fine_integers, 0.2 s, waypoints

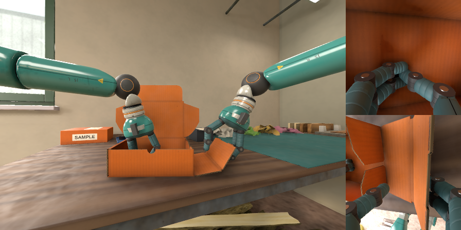R 534 -130 53, 2 50 -87, 3 -87 -50, 42, tips 0 -30 146, 12 30 147, -12 29 147. L 544 78 16, 15 -23 -96, -1 -97 23, 0, tips 0 2 143, 12 -2 144, -12 1 143. Base. Head 0 0. Camera 181 0 162, 100 0 0, 0 -100 0
53408,-13047,5267,-26219,-302,-406,4207,0,-2978,14582,1152,2953,14697,-1151,2925,14700,54435,7806,1641,29015,67,2151,0,0,233,14259,1152,-155,14422,-1151,91,14291,0,0,0,17,-11

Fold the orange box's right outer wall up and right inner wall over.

53702,-10786,8794,-26178,-651,-1633,4623,0,-3280,14525,1151,3227,14672,-1152,3219,14642,54322,7945,-42,29176,108,2102,0,0,-1484,13311,1152,1008,13834,-1151,1264,13814,49,-55,-1,19,-6
